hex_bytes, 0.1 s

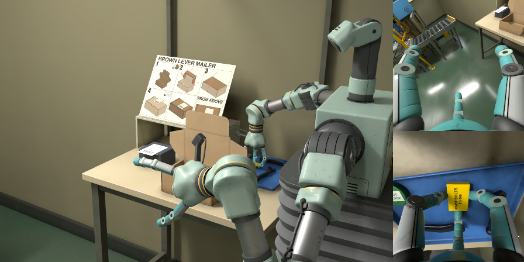R 259 831 1959, 0 100 0, 94 0 34, 42, tips 0 -30 146, 25 15 146, -24 14 146. L -64 471 985, -59 38 71, 73 -13 67, 142, tips 0 82 147, 71 -41 147, -71 -41 147. Base. Camera 1703, 0 33 94, 100 -1 0

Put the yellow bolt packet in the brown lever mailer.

8018007B5800800800CFF800800800800800800800800800800800800800800800000800800800800800800800800800800800800
